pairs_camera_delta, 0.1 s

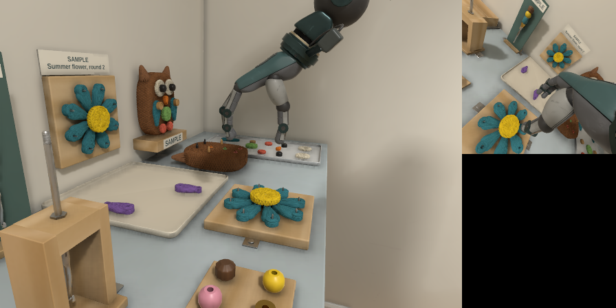R 41 -34 495, -3 96 28, -95 -11 28, 70, tips 15 5 124, 21 89 125, 4 90 125. Base. Camera 259, 3 -96 -29

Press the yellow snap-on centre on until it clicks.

done
